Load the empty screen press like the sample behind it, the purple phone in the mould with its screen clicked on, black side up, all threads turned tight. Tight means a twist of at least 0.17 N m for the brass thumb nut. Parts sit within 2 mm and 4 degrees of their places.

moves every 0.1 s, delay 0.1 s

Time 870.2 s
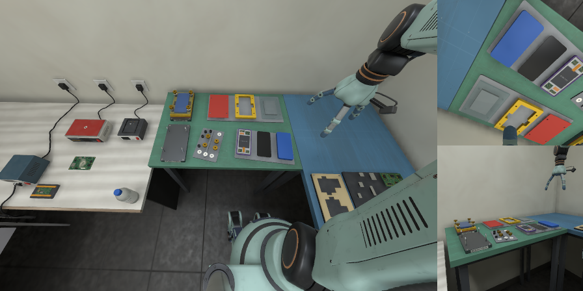C561 R597599335499600500400499501142t500418647i571541647m429541647e560507262

hold
B501502501
B503507504
B505515508
B508522512
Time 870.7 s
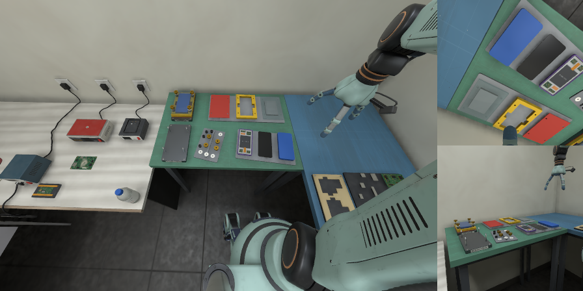C561 R595599336499600500400499500142t500418647i571541647m429541647e557507263

B510527515
B511531518
B512533519
B512533519
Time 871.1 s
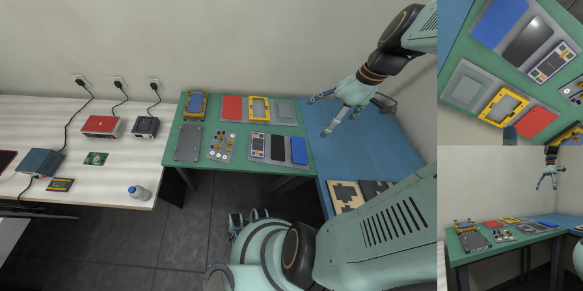C560 R590598334499600500400499499142t500418647i571541647m429541647e554506260

B511531517
B510528515
B508522513
B506517510
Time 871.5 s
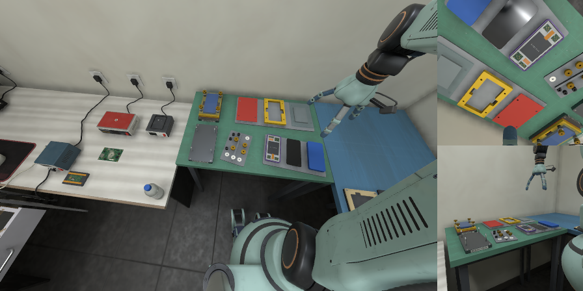C561 R592600337499600500400499498142t500418647i571541647m429541647e557508262

B503510506
hold
hold
hold
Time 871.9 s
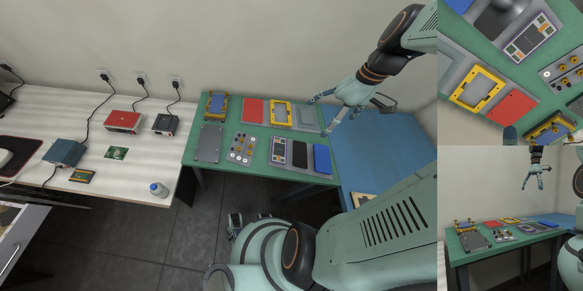C561 R595599333499600500400499500142t500418647i571541647m429541647e558507259

hold
hold
hold
hold
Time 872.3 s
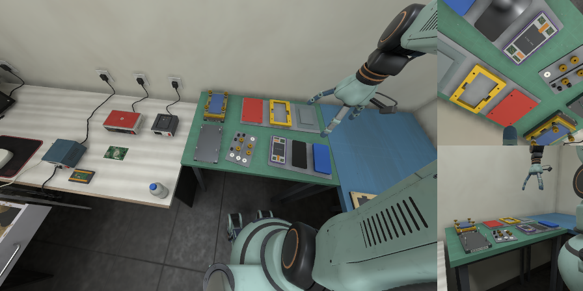C561 R594599333499600500400499500142t500418647i571541647m429541647e557507259

R502510500500504500500t500503500i497498500m503498500
R503522500500508500500t500512500i490494500m510494500
R505537500500510500500i490494500m510494500
R505548499500511500500t500510499i491495499m509495499
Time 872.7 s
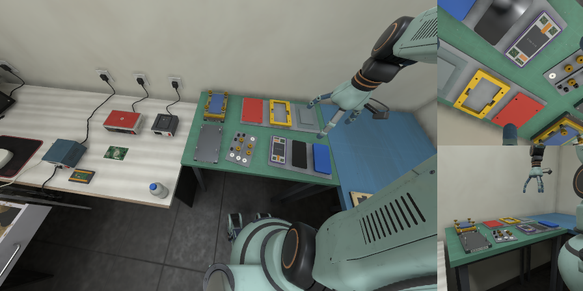C561 R595606333499600500400499508133t500425647i564537647m436537647e558508261

R505555499500511500500t500507499i492495499m508495499
R505557499500509499500t500506500i496498500m504498500
R504558499500507499500t500505500i496498500m504498500
R502557500501505500500t500499501i494497501m506497501
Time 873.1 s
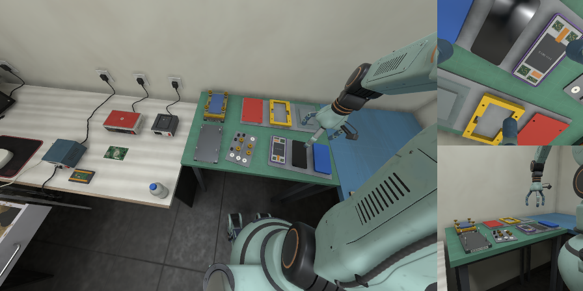C561 R597633332500600499403500524113t500436647i556532647m444532647e565514274

R501555500t500499500i498499500m502499500
R501549500i499499500m501499500
R501536500t500508500i492495500m508495500
R500523500t500503500i501501500m499501500
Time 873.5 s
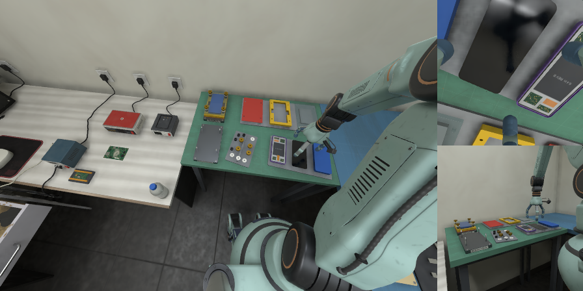C561 R598653332499600500403499526109t500435647i553530647m447530647e570520284

R500511500
hold
hold
hold
R499507499
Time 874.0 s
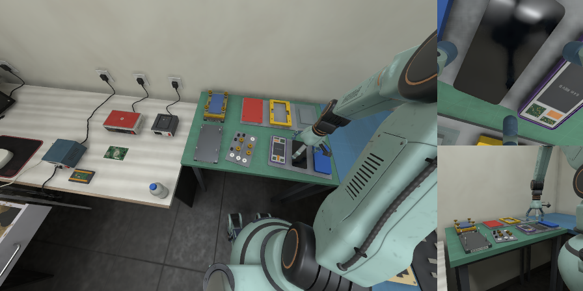C561 R598657332500600500403500526108t500438647i553531647m447531647e572523288

R499514497
R500517498
R500517499
R500514500
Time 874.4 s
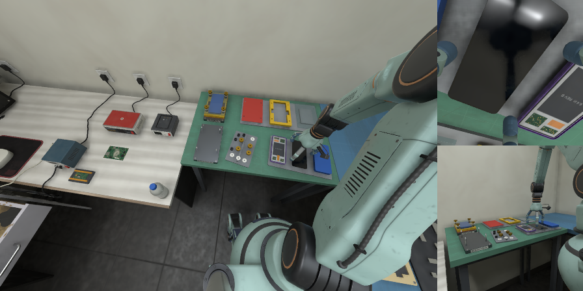C561 R598663331500600500403500526108t500438647i554531647m446531647e574527291

R500511500
R500506500
hold
hold
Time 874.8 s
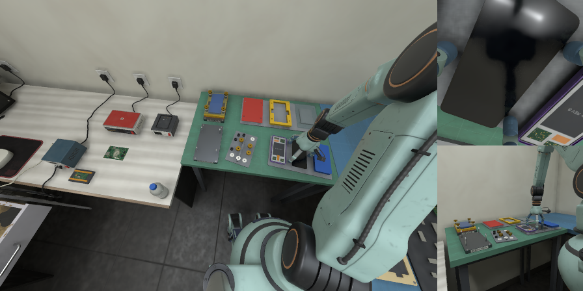C561 R598667331500600500403500526108t500438647i554531647m446531647e575529293

hold
Rt500504500i497498500m503498500
hold
Rt500504500i497498500m504498500
Rt500503500i496498500m504498500
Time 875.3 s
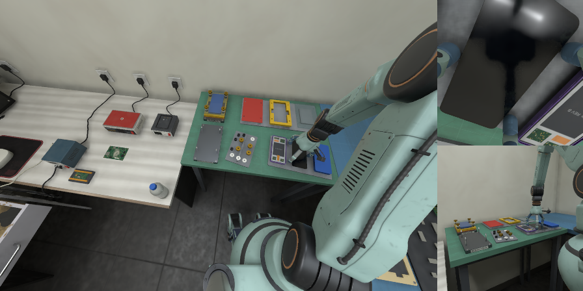C561 R598667331500600500403500526102t500442647i551530647m449530647e575529293

Ri496498500m504498500
Rt500497500i496498500m504498500
Ri496497500m504497500
Ri496497500
Ri496497500m504497500
Ri496497500m504497500
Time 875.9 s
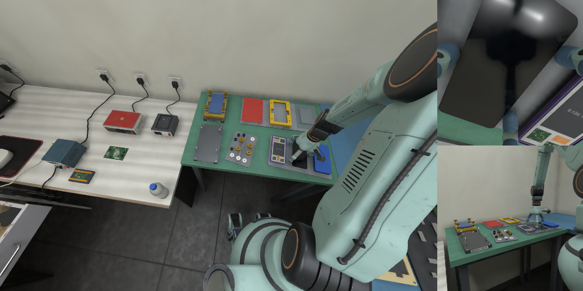C561 R598667331500600500403500526095t500440647i546527647m454527647e575529293

Ri496498500m504498500
Ri496498500m504497500
Ri496497500m504497500
Ri496497500m504497500
Ri496497500m499500500
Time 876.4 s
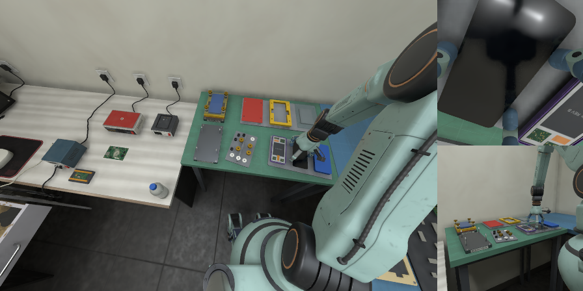C561 R598667331500600500403500526088t500438647i541524647m459524647e575529293

Ri496497500
Ri496497500
Rt500508500i497498499m505497499
Rt500512500i493496499m509495499
hold
Ri494493498m506495499
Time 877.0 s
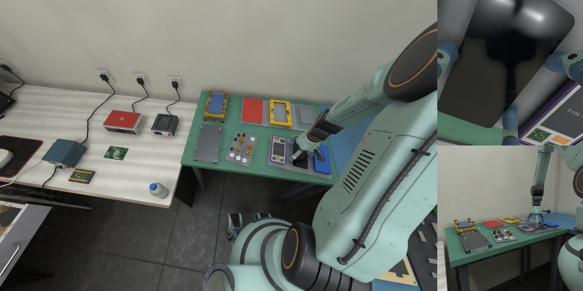C561 R598667331500600500403500526083t500441646i537524647m462524646e575529293

Rm504494499
Ri496492499
hold
hold
R500493500
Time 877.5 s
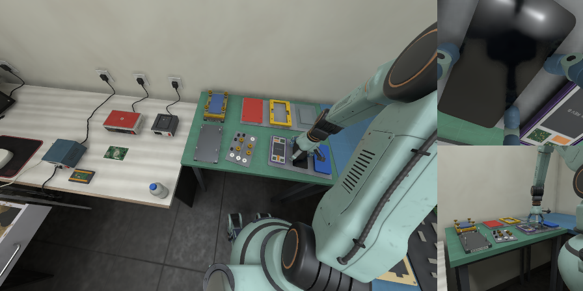C561 R598667331500600500403500526081t500441646i536523646m463524646e575529293

R500487500i498493499m502494499
R499483499
R498483499499500500500
R498490499
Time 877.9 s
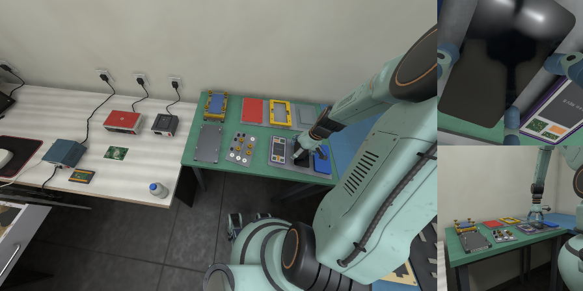C561 R598661331500600500403500526081t500441646i536523646m463524646e572525289

R499497500
hold
Rm501494500
R498500500
R490500502
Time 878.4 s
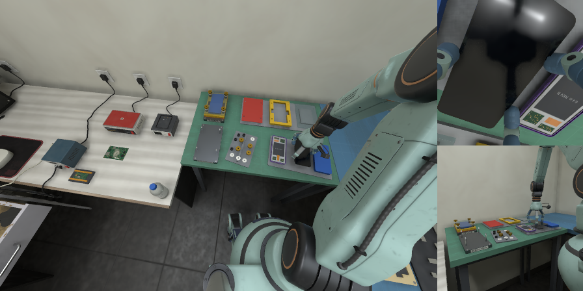C561 R597660331500600499403500526082t500440646i536523646m463524646e572524289

R480500505
R472500507501501499500
R467500509
R465500509
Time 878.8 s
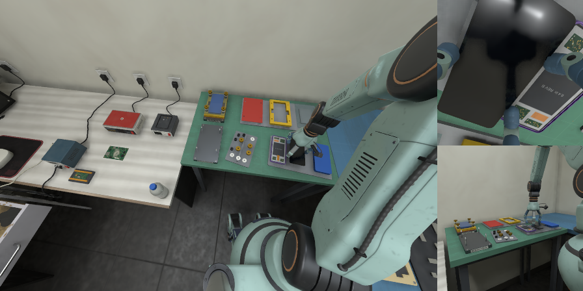C561 R587660333501600500404501527082t500440646i536523646m462524646e566524290

R466502508
R471505507
R477508506
R487508504
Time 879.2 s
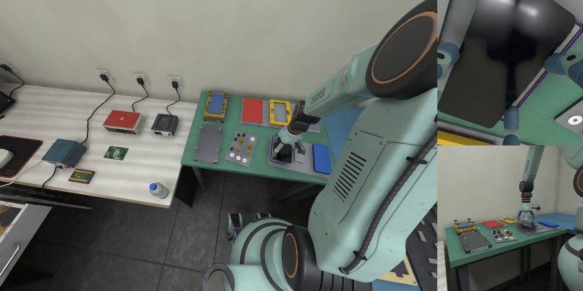C561 R575661337501600500404501527082t500440646i536523646m462524646e562524291

R496507502
R500505500
hold
hold
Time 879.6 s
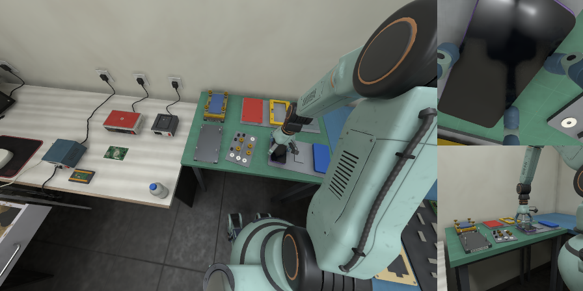C561 R572664338501600500404501527082t500440646i536523646m462524646e561526294

hold
Rt500504500i499496500m500497500
Rt500501500i499500500m501500500
Rt500498500i502501500m498501500
Rt500496500i504502500m496502500
Rt500491500i516508500m485508500
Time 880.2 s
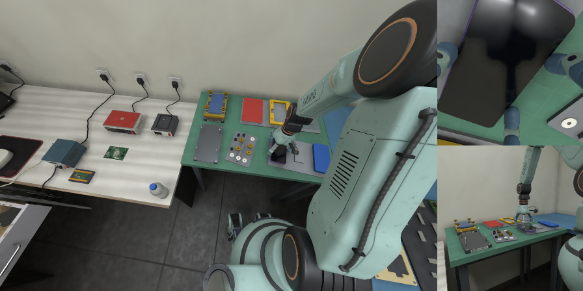C561 R572664337500600500404500527086t500438646i537524646m461525647e561526294

Rt500490500i519509500m483508500
Rt500497500i515507500m487506500
Rt500505500i507502499
Ri502500500m498500500
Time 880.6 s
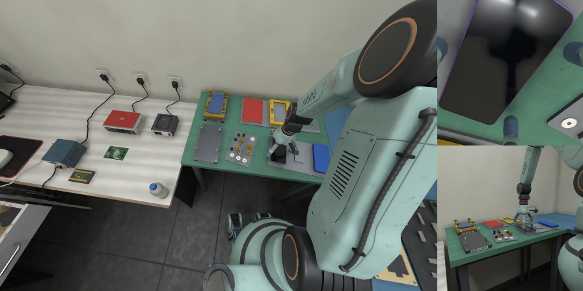C561 R572664337500600500404500527114t500432646i555532647m446532647e561526294

hold
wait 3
R500497500t500505501i496498500m504498500
R500495500
R501496500t500504500i496498500
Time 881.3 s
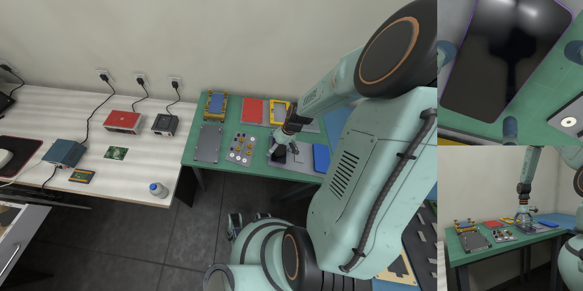C561 R572663338500600500404500527108t500438647i554531647m446531647e561525293

R501498500i496498500m504498500
R501498500t500501500i496498500m504498500
R501498500t500497500i496497500m504498500
R502499499i496497500m504498500
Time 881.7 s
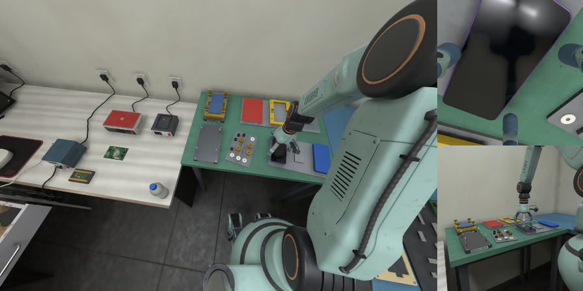C561 R572662337500600500404500527098t500441647i549528647m451528647e561525292

R502499500i496497500m504497500
R501498500i496498500m504497500
R501498500i496498500m504497500
R502499499i496498500m504498500
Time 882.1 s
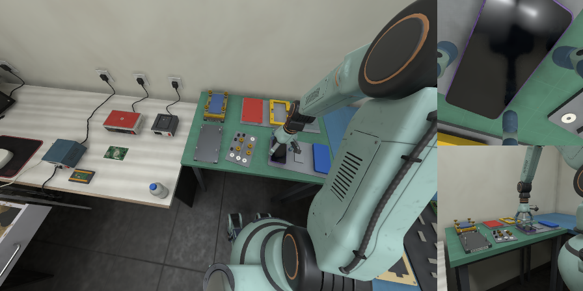C561 R573661337500600500404500527094t500438647i545526647m455526647e561524292

Ri496498500m504498500
R502499500i496497500m504498500
Ri496497500m504498500
R502499499i496497500m504497500
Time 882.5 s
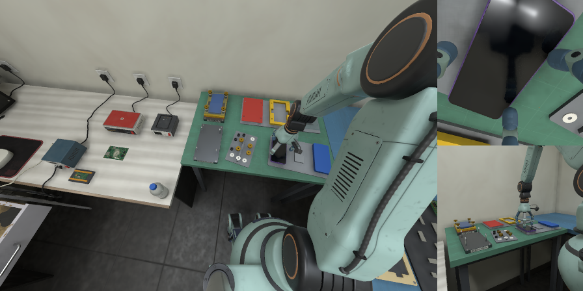C561 R574661337500600500404500527088t500438647i541523647m459523647e561524291

R502499499i495498500m504497500
Ri495498500m504497500
R501499500i495498500m505498500
R502499500i495497500m505498500
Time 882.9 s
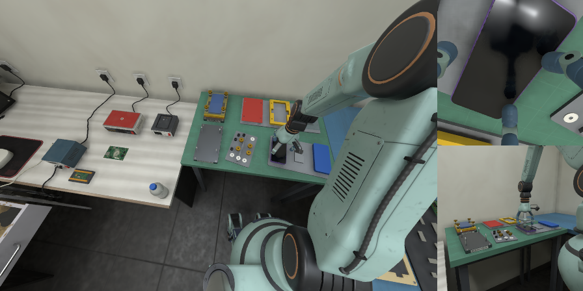C561 R574660337500600500404500527080t500438647i535521647m464520647e561524291

Ri496497500m505498500
R502500499i495497500m505497500
Ri495497500m505497500
R502499499i495497500m505497500
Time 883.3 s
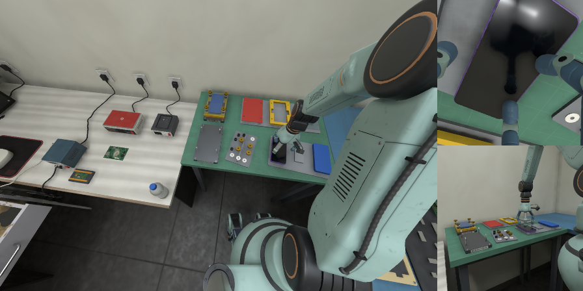C561 R575660337500600500404500527071t500438647i530517647m470517647e562524291

Ri495497500m505497500
R502500500i495497500m505497500
R502500500i495497500m505497500
R502501500i495497500m505497500
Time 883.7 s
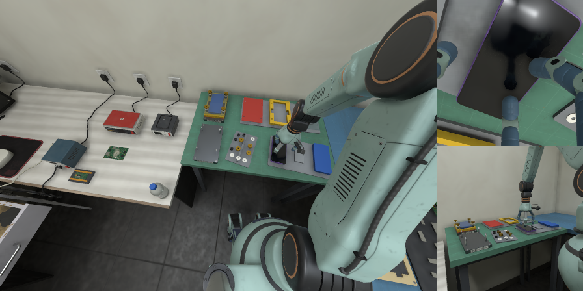C561 R576660337500600500404500527063t500438647i525514647m475515647e562524291

Ri495497500m505497500
Ri495497500m505497500
Ri495497500m505497500
R500500499i495497500m505497500
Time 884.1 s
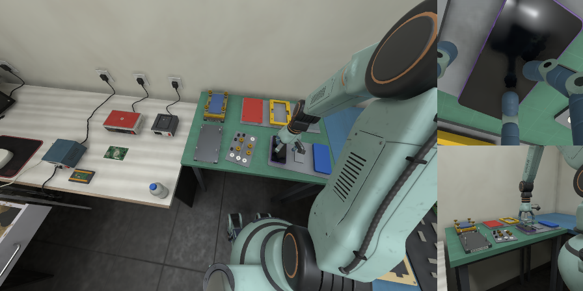C561 R576660337500600500404500527055t500438647i519511647m481511647e562524291

Ri495497500m505497500
R500500500i495497500m505497500
Ri495497500m505497500
Ri495497500m505497500
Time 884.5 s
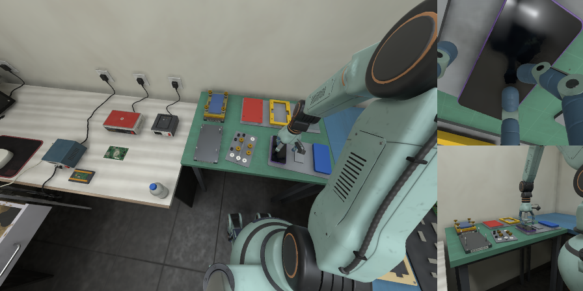C561 R576660336500600500404500527046t500438647i513508647m486508647e562524291

R500500500499500501500i495497500m505497500
Ri495497500m505497500
Ri494497499m505497499
Ri495497499m506497499
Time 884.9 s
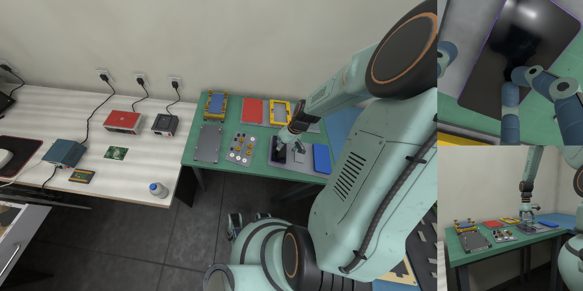C561 R576660336500600499404500527038t500438647i508505647m492505647e562524291

R500500500t500509500i495497497m505497497
Rt500508500i497499500m504498500
Rt500508500
Rt500505500i497500500m503499500
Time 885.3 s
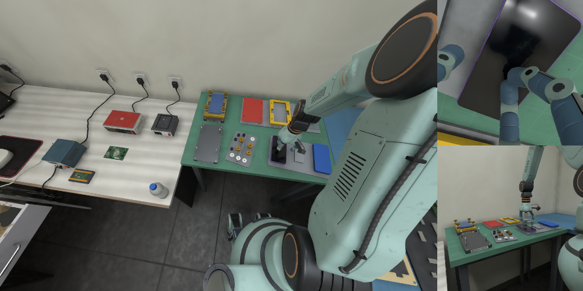C561 R576660336500600499404500527030t500445647i507502647m493503648e562524291

Rt500505500
Rt500505500
Rt500505500
Rt500505500
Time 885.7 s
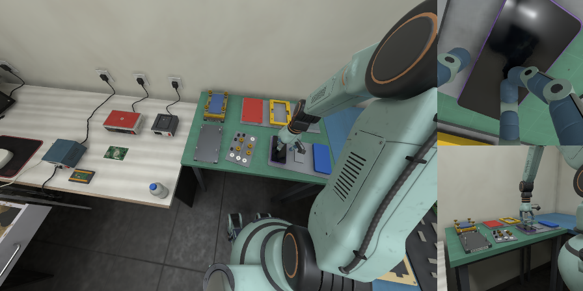C561 R576660336500600499404500527026t500452647i507503648m494503648e562524291

Rt500505500
Rt500505500
Rt500505500
Rt500505500
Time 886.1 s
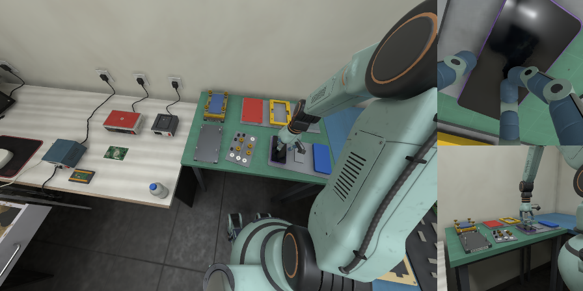C561 R576660336500600499404500527022t500457647i507503648m494503648e562524291

Rt500505499
Rt500505499
R500502500t500505500
R500504500
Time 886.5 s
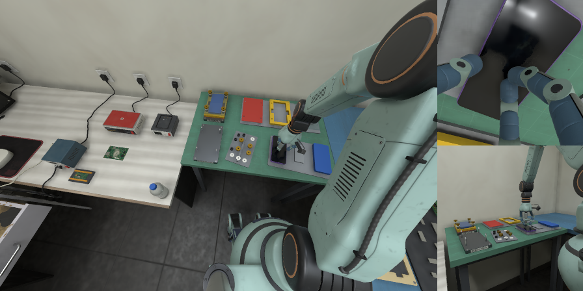C561 R576660336500600499404500527018t500463646i507503648m494503648e562524291

R500504500t500504500
R500503500t500505500
R500504500t500505500
R500505500t500505500
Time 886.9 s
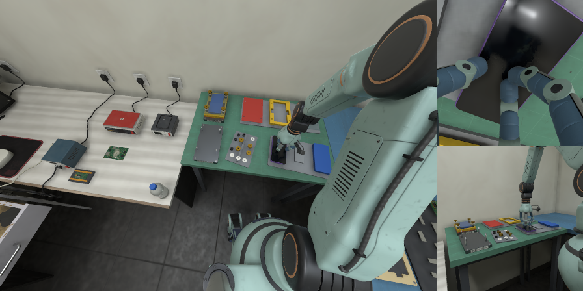C561 R576662336500600499404500527014t500469646i507502648m494502648e563525292

R500506500t500505500
R500507500t500505500
R501508499t500505500
R501509499t500505500
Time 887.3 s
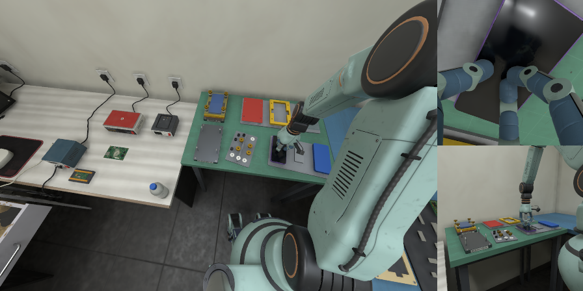C561 R576662337499600500404500527010t500474646i507501647m494501647e563525293

R501510499t500505500
R500511499t500505500
Rt500505500
R501511499t500505500
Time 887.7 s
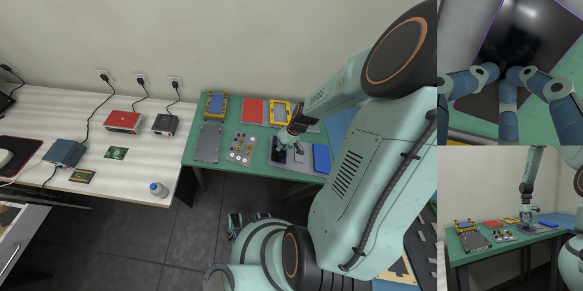C561 R576663337499600500404499527005t500481646i507500647m494501647e563525293

Rt500505500
Rt500505500
R501510499t500502500i503505500m496505500
R500503499500501499500t500488500i519515499m480515499
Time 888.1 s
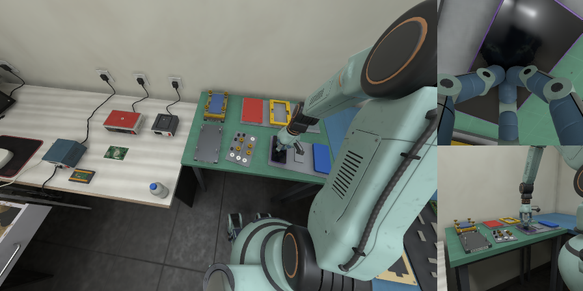C561 R576663337499600500404499527002t500487646i507501647m494501647e563526293

R499493499t500474500i533523497m466523497
R488480501500506500500t500470500i540526495m460526495
R475470501500512500500i521512499m479512499
R462469502499518500500t500492500i506503502m495503502
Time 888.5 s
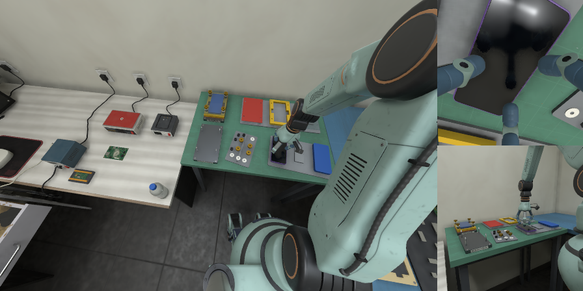C561 R572657337500600500406500534069t500461647i538523644m462523644e561523290

R453472503499523500500i496497503m504497503
R448476504500525500500
R446479504500525500500
R445482503500525501500
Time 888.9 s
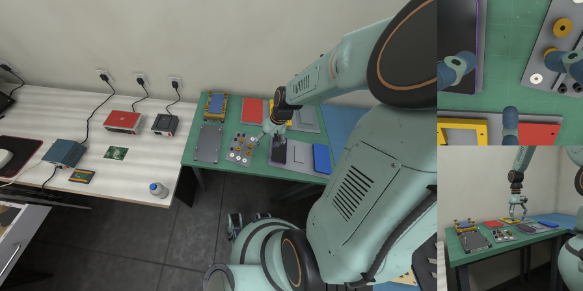C561 R549644338501600500425501566071t500457647i538522646m462522646e550516280

R444483504500526501500
R444484504500526501500
R444486505500526501500
R443487505500525501500
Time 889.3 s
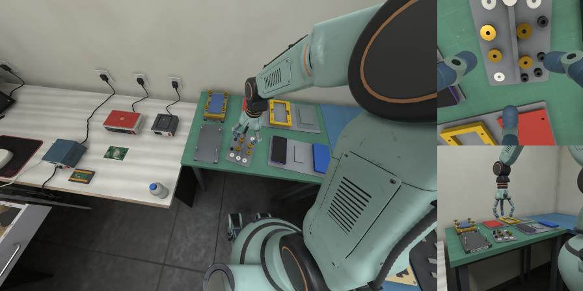C561 R525637340501600499456501590071t500457647i537522646m462522646e542515278

R443488504500525501500
R443489504500524501500
R443490504500523501500
R442492504501522501500
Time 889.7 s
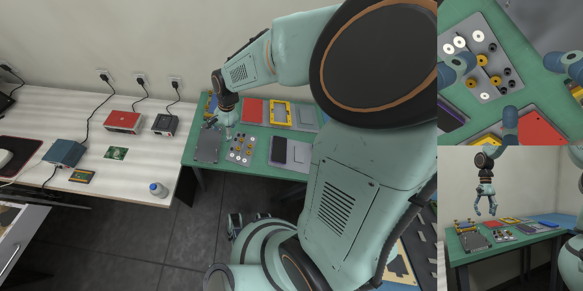C561 R503633342501600499486501599071t500457647i537522646m462522646e536517280

R443494504501520501500
R448496504500516501500
R455499504500511501500
R468503503500506501500
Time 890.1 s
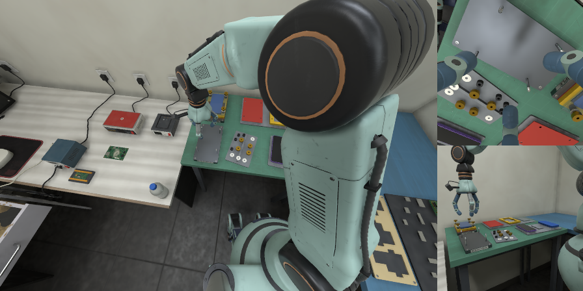C561 R477630344501600499515501599071t500457647i537522646m462522646e523523284

R480506502
R490506501
hold
hold
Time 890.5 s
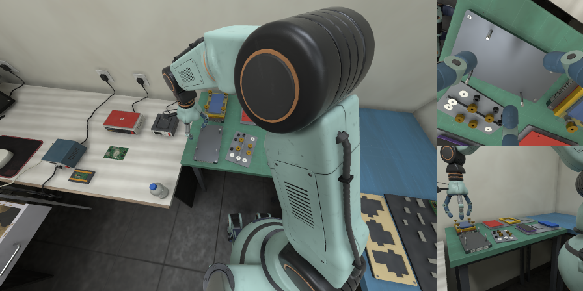C561 R471632344500600499517501599071t500457647i537522646m462522646e519526286

hold
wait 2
Rt500493501i506503501m494503501
Rt500472500i524514500m476514500
Rt500451492i545525492m456525492
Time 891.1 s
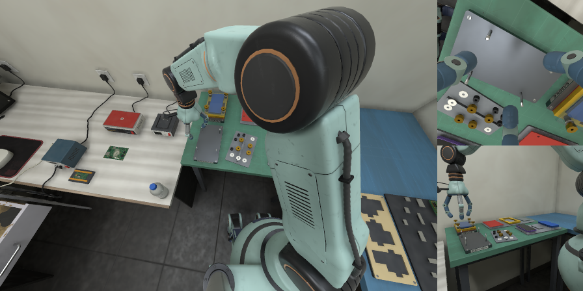C561 R471632344500600499517501599077t500453647i540523647m460523647e520526286

Rt500445481i550528483m451528483
Rt500460480i538522481m462521481
hold
Rt500490493m492505493
